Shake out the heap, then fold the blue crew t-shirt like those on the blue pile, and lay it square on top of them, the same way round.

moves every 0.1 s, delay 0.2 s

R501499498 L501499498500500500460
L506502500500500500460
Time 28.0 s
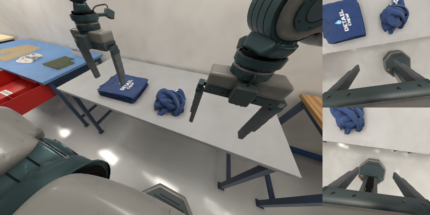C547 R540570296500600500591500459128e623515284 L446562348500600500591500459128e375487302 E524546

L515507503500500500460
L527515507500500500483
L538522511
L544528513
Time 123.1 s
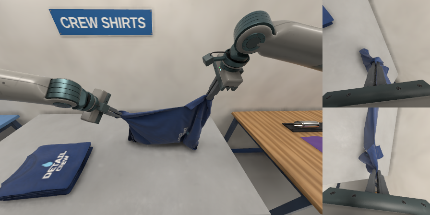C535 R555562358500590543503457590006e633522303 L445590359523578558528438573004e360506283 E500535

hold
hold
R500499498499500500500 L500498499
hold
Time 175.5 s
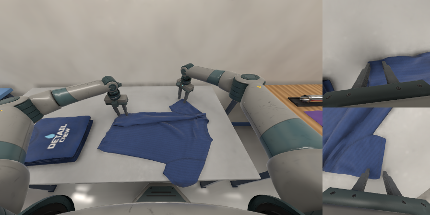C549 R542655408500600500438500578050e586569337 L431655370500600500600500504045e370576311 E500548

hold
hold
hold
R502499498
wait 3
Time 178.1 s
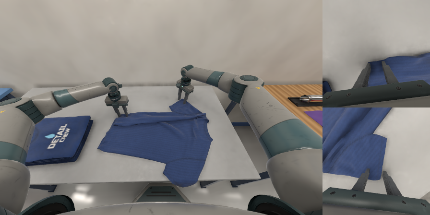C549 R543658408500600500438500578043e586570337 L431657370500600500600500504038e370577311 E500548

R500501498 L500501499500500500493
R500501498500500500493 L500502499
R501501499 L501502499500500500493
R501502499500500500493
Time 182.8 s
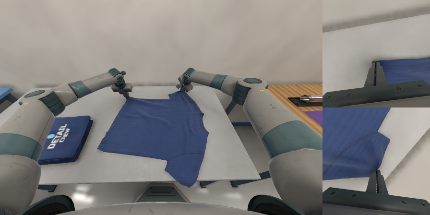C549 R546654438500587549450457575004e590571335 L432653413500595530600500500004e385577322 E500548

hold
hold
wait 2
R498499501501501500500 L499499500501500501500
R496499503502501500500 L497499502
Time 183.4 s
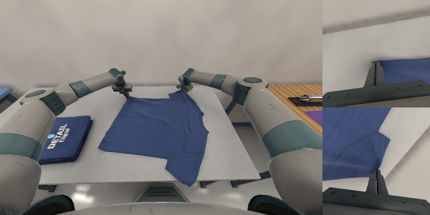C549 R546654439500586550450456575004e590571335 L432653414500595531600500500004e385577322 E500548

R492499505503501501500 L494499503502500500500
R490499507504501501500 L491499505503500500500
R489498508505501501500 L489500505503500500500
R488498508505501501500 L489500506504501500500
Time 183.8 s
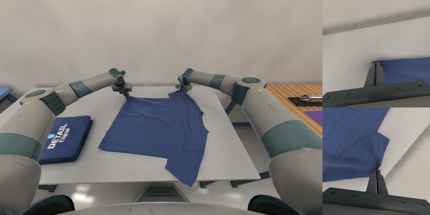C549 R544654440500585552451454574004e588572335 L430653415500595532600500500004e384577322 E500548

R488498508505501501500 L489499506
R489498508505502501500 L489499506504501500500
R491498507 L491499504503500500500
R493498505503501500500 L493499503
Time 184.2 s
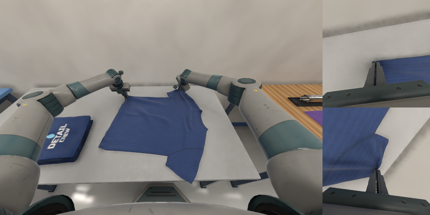C549 R540653443500583556452450573004e585573336 L427653417500593536600500500004e383578320 E500548

R496498503
R498499501502500500500
L500499499
hold
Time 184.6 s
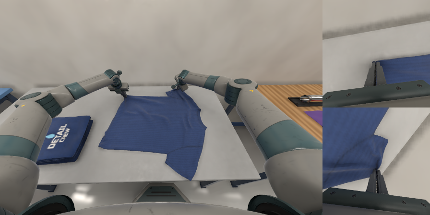C549 R538653445500581558453449572004e583574336 L425653418500593537600500500004e382578320 E500548

hold
R501498498
hold
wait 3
R501491497500502502500 L501496498501500500500
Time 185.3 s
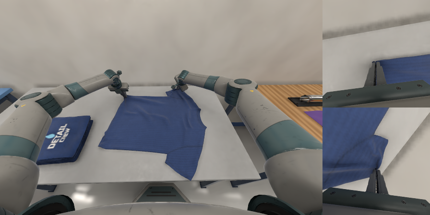C549 R538653445500581559453448571004e583574336 L425653418500593537600500500004e382578320 E500548

R501483495500503503500 L501492497502500500500
R501472492500505504500 L501487496504500500500
R500464487500507505500 L501484494505500500500
R500461483501508506500 L501483493506500500500
R500460479501509507500e523479496 L500483491506500500500
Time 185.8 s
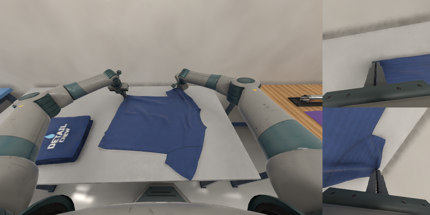C549 R538648444500581559457447573004e587570336 L425651417500592540600500500004e379577318 E500548

R501463474501508507500 L500484490506500500500
R501465470500508507500 L501486488505500500500e488495492
R501470466500507506500 L500487486505500500500
R500473463500507506500 L501488485504500500500
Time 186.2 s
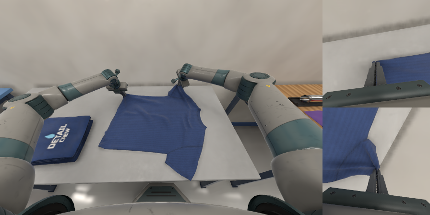C549 R538636437500580560468443576004e596564334 L425646415500589546600500500004e374576315 E500548

R500477461500507505500 L500490484504500500500
R500480459500507505500 L500491484504500500500
R500484458500507505500 L499493483505500500500
R500486457500507505500 L500494483505500500500
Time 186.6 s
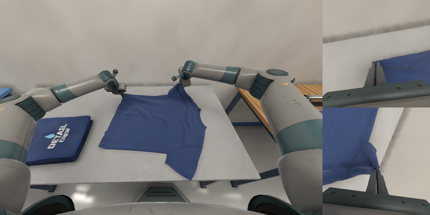C549 R538627426499579561478441577004e605560331 L425643410500587550600500500004e370575311 E500548

R501488456500507505500 L500495482504500500500
R500490455500506505500e519496490 L501495483504500500500
R500492455500506505500e516499491 L500495483504500500500
R500494455500506505500e515501491 L500496482504500500500
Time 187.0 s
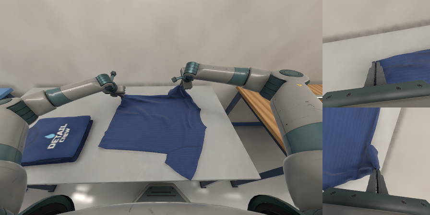C549 R538623413500579561487439578004e612560328 L425641405500584554600500500004e366576307 E500548

R500498455500506505500e514505491 L500498482504500500500
R501501455500506505500 L499499482504500500500
R500504455500506505500 L500501482504500500500
R500505455500507505500 L500501483504500500500
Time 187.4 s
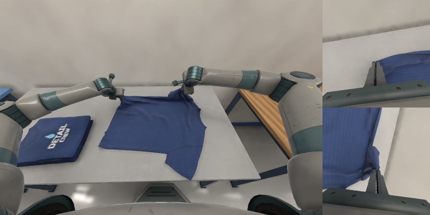C548 R538621397499579562497438578004e618560324 L425641399500581558600500500004e362577303 E500548

R500507455500507505500 L500502482504500500500
R500509456500507505500 L500503483504500500500
R500511456500507505500 L500503483505500500500
R500514457500507505500e506517494 L500505483505500500500
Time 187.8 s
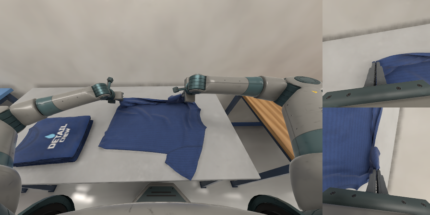C548 R538623385499578562505438578004e621564322 L424641395500579562600500500004e359578299 E500548

R500517458500507505500e503517495 L500506484505500500500e494505490
R500520460500507505500 L500507484504500500500
R500523463501507506500 L500509485504500501500
R500527465501507506500 L500510486505500501500
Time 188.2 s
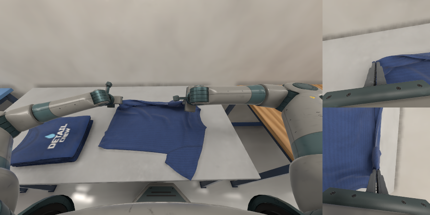C548 R538628371499578563514438577004e622570320 L424643390500575566600500500004e356580295 E500548

R500532469501508506500 L500512488505500500500
R500535473500508507500 L500513489506500500500
R500537478500509507500 L500514491506500500500
R500538482501508507500 L500514492506500500500
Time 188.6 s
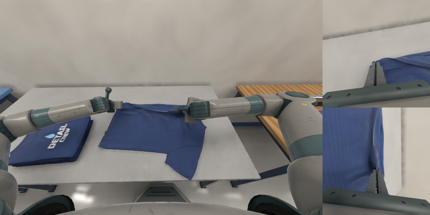C548 R538637361499577563525439575004e622580317 L424647386499572569600500500004e355583292 E500548

R500534487501507505500e497527491 L500513494505500500500
R500527491501505504500 L500510496
R500516495
L500503499501500500500
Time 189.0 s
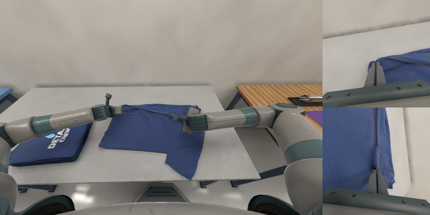C548 R538649355500577564535440572004e622589314 L424651384500568574600500500004e355587289 E500548

hold
L501500499
hold
hold
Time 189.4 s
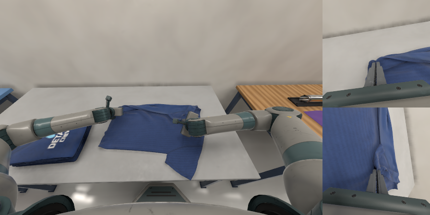C548 R538652355500577564537441571004e622591313 L424653384500567575600500500004e355588288 E500548

hold
hold
R500499500
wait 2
R500498499500501500531 L500499499500500500531
R500497499 L500499498
R500496498
R500496498 L500499497
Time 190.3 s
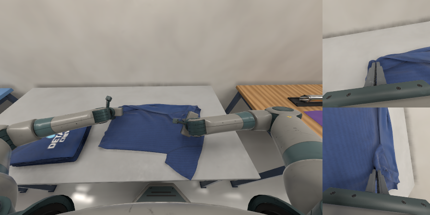C548 R538652355500577564538441571035e622591314 L424652383500567575600500500004e355588288 E500548

R500496498 L501498497
R501496498 L501497497
R501496498
hold
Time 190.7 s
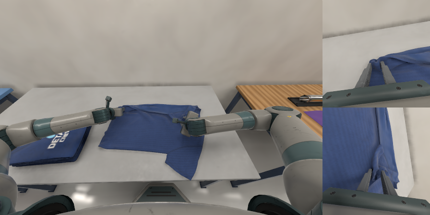C548 R537651355500577564538441571035e622590314 L424652383500567575600500500035e355588288 E500548

hold
hold
R501494494499500500500 L500496489499501500500
R501488487498499500500 L498491479497501501500
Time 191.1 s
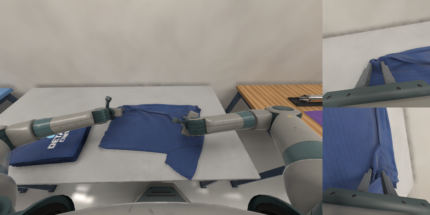C548 R538650354500577564538441571035e622590314 L424652382500567575600500500035e355588288 E500548

R501481479495500501500 L496485468494504503500
R502477474492500501500 L495479463491506505500e485474491
R503476474490501501500 L494475463488510508500
R504478475488502501500 L493473466487512511500
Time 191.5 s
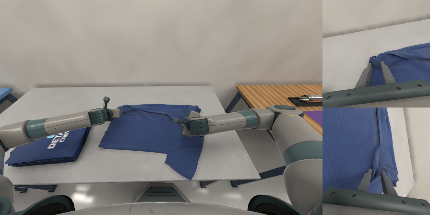C548 R538645349499580561538444574035e622588314 L423649375500570571600502497035e351584285 E500548

R504481477487502501500 L493474470486515512500
R504483478487503501500 L493476473486516512500
R504485478488503501500e503484504 L493479475487517511500
R504485478489503501500e502484504 L494481476488518510500
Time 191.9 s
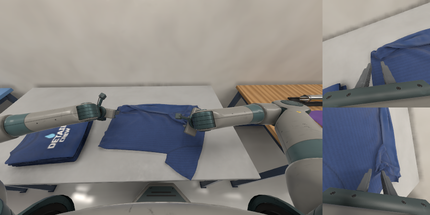C548 R539639342499587549540455580035e623583316 L421640365501580560597513481035e347573283 E500548

R504485478489503501500 L494482477488519509500
R504486477489503501500 L494483478488519508500
R504487478489504501500 L494483478488520508500
R504488478489504501500 L494484479489520508500
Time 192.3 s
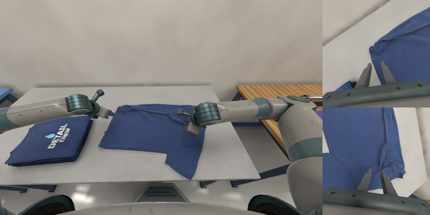C548 R540634335500592538543465583035e624578317 L419635358503587549590519460035e345566280 E500548

R504488479489504501500 L494485480489520508500
R504488478489504501500 L494486481489519508500
R504489478489504501500 L493488482488519508500
R504490478489503501500 L493489483488519509500
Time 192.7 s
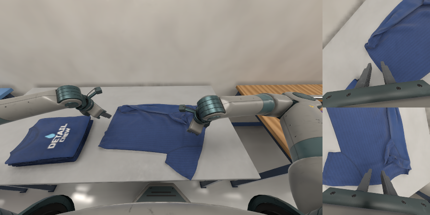C548 R541630328500596527548476585035e625575317 L416630351505593537577520439035e343561279 E500548

R504492479489503501500 L493491484489519509500
R504493480489503501500 L493493485489519508500
R504494483491503501500 L494495488491516507500
R503495487493503501500 L496496491493513505500
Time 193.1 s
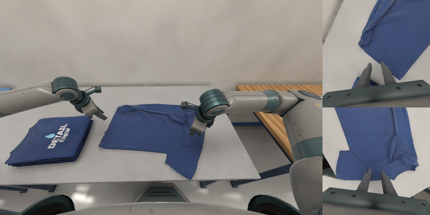C548 R542628321500599514551488585035e626573317 L414627346502597523558517420035e344558280 E500548

R502497491 L498497495
L499498497498504502500
R501499497499500500500 L500499499499501501500
Le502498504
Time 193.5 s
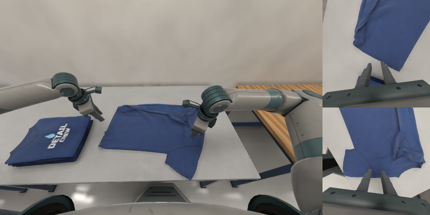C548 R543627318499600509553492584035e627572316 L413627344501598518550515415035e344557281 E500548

hold
hold
R500500499
R500500503500501500516 L502499503500502500515
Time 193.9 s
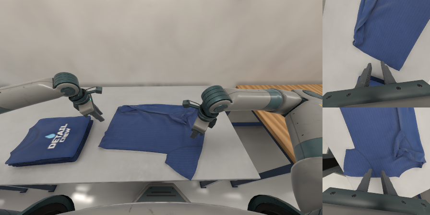C548 R543627318499600509553493585035e627572316 L413627344500598517550515414035e344557282 E500548

R500500510499502500500 L504500511499505501500
R500501518499504500500 L508502521497509501500
R500503527498505500500 L512504532495513502500
R500505533498507500500 L515507539494516502500
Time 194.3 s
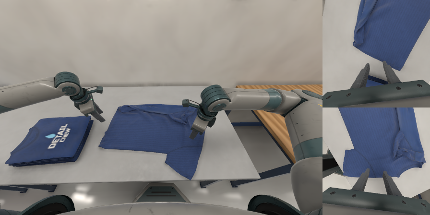C548 R543627321500600508554493584051e627572317 L414627347500599516546514412050e346558285 E500548

R500506536498507500500 L515508543494518502500e529500544
R500508535498508500500 L515510544494518502500e531503543
R499509534498508500500 L514511544495518502500e533503542
R498511534498508501500 L514512544496516502500e534507540
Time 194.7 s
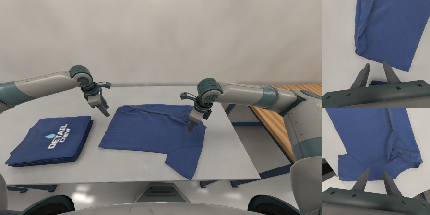C548 R542629332500600505561496579051e625572317 L418630360501600509528508404050e354558298 E500548

R497514533498507501500 L513515544496514502500e535508538
R497518533498507501500 L513518545497513501500e536510536
R496521531498507500500 L512521544497512501500e537510534
R497522527499506500500 L510521539498510500500
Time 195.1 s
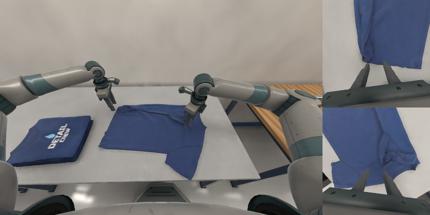C549 R541634344500600501568499573051e623574319 L422636377500600502510502401050e365560310 E500548

R497519521499505500500 L508518531499508500500
R498513514 L505512521500506500500
L503506511
R499502502501501500500
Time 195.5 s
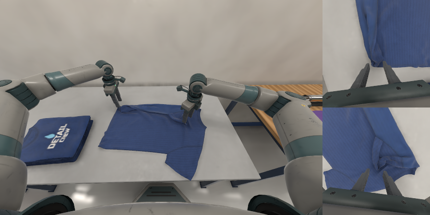C549 R540640350500600499571500570051e619577320 L425641386500600500501500400050e374563317 E500548

hold
hold
hold
R496499504499500501493 L503499499499500500493
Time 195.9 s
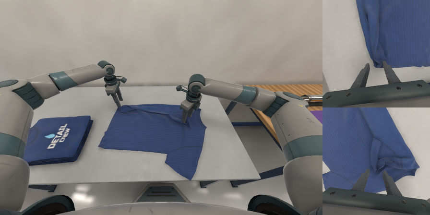C549 R540641351500600500572500569051e619578320 L425642387500600500500500400050e375563318 E500548

R492499508498500503500 L505500499497500500500
R486500515496500504496 L509500500494500500497
R482502519494500506500 L510501500491500501500
R479503522493500507500 L512503499489500501500
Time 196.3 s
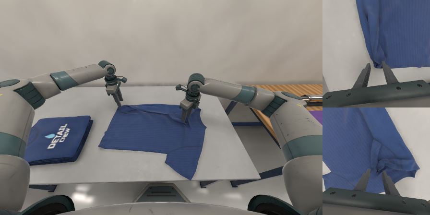C548 R538641354498600498572503569040e617578321 L426642387500600497500497400040e377564320 E500548

R477505521492500509500 L513505498488500500500
R478508518490500511500 L512508497486500500500
R480513513490500511500 L511511496485499500500
R485520508492500509500 L509517495
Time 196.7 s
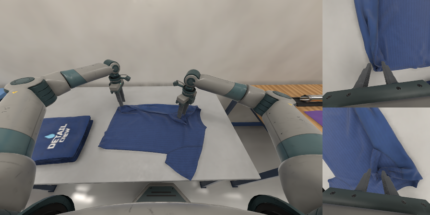C549 R531643360489599488571516569040e611580324 L430644387500599484500484401040e386565325 E500548

R491525503e490515500 L506522494493500501500
R496525499e494512499 L503521494
R498519497 L501516495
R499512497 L500509497
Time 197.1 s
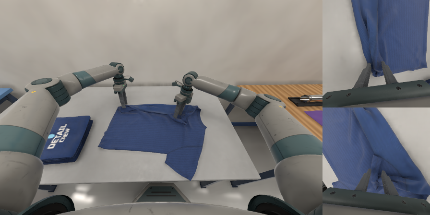C549 R527650362482597481569526567040e608585324 L432650386500597474500474403040e393569328 E500548

hold
L500501499
hold
hold
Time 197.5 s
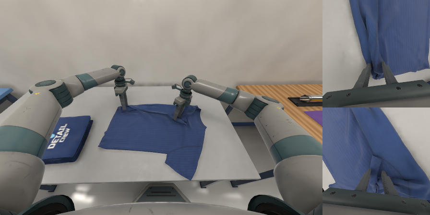C549 R527653362482597481570526567040e608587324 L432653385499597474500474403040e394570329 E500548

hold
R500499499500500500493 L500499499501500500493
hold
L500499499500500500493
R500499499500500500493
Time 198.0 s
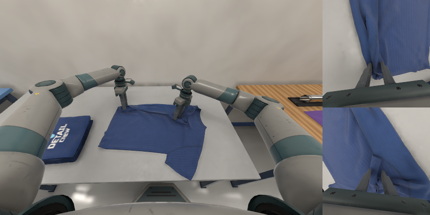C549 R527653362482597481570526567033e608587324 L432653385499597474500474403033e393571328 E500548

L501499499500500500493
R501499499500500500493
L500498499500500500493
R500499499501500500493
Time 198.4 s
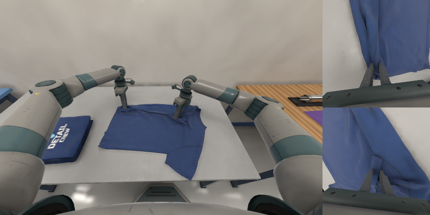C549 R527653362482597481570526567019e608587324 L432653385499597474500474403018e394571329 E500548

L500498499500500500496
R500499499500500500496
L501499498500500500497
R500499499500500500497
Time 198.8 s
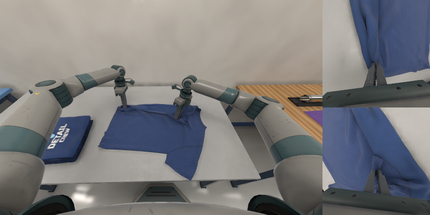C549 R527653362482597482570526567005e608587324 L432653386499597474500474403005e394571329 E500548

hold
L500499499
hold
R501499499 L500499499501500500504
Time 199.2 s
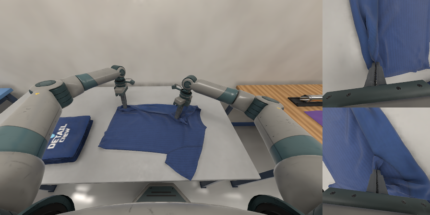C549 R527653362482597482570526567003e608587324 L432653385499597474500474403003e394571329 E500548

R501499499500500500504
hold
hold
hold
hold
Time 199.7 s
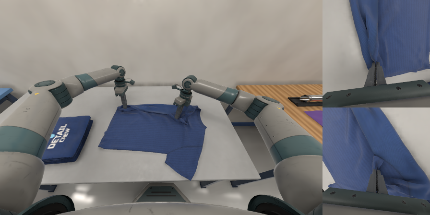C549 R527653362482597482570526567003e608587324 L432653385499597475500475403004e393571328 E500548

R500497499501500498500 L499494503501500500500
R500494498503499497500 L498489507504500499500
R499490496505499495500 L497483515507500499500
R499488495507499494500 L496481520510499499500e497486502
R499488494509498492500 L495483526512499500500e498487501
R500489494509498491500 L495487531514500500500
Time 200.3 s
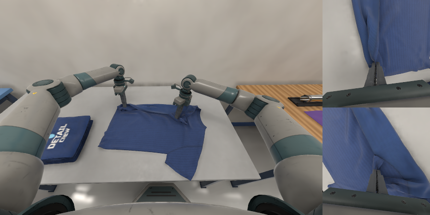C549 R527651362485598485570521568003e608585324 L432650388500598479500479402004e392568328 E500548

R500490494509498491500 L495492534514500500500
R499492493509498491500 L495495535515500500500
R499493493510497490500 L495494532517500500500
R499494492512496489500 L496492525519500500500
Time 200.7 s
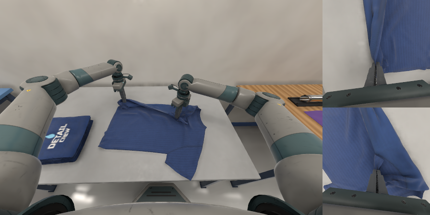C549 R527648360495600494570508571003e606582326 L430646399500600493500493400004e391565328 E500548

R499496491512496488500 L496486510520500500500
R499497490512496489500 L497482494519500500500
R499499490511497490500 L497480482517500500500
R500499491511497490500 L498482475516500500500
